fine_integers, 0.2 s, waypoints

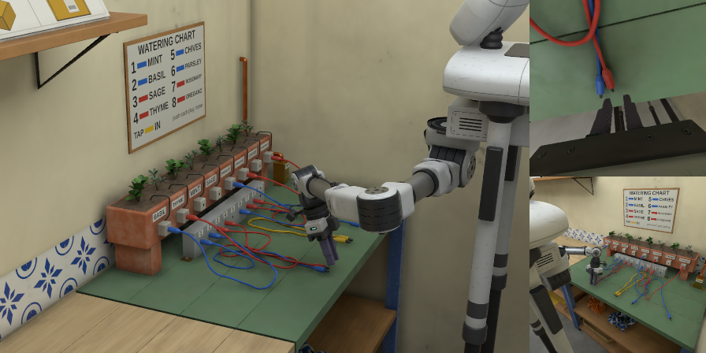R 508 108 35, -35 -1 -94, 5 -100 0, 21. Base. Camera -127 1947 928, 39 -86 -33, -91 -41 1
50751,10816,3484,30857,776,-5567,2100,0,0,0

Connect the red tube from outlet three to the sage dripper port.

50559,10854,1921,30863,774,-5587,2100,-1,1,0
